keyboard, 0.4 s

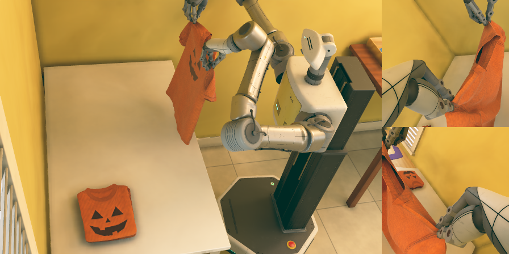R 143 1092 1638, -7 100 -5, -75 -9 -66, 0, tips 17 42 134, 26 52 135, 8 52 135, -11 52 132. L 206 1092 1357, -8 100 3, 89 8 -45, 0, tips 17 -42 135, 26 -54 136, 4 -51 135, -11 -51 132. Base. Camera 2365, 9 72 68, 99 -12 0

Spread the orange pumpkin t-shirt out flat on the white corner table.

R> d35 f34 w7 i2 q1 l2 L> d35 f34 w8 k1 e4 l3
